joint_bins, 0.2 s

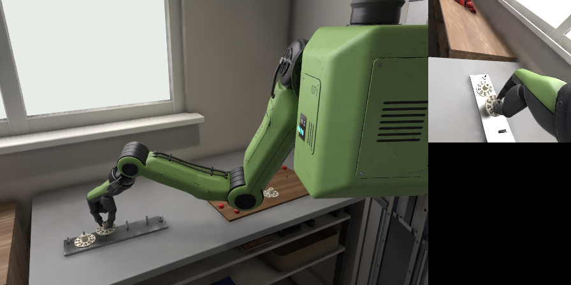R joints 15 15 99 -81 25, 557 -282 50, 0 0 -100, 91 -41 0, 3, tips 14 34 125, 16 60 126, 6 44 67, -10 42 59. Torso joints 660. Base. Camera 288 448 538, -4 -94 -34, -100 4 -1

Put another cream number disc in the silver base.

127 128 126 131 127 0 128 128 128 128 128 128 128 128 128 128 128 128 128 128 128 128
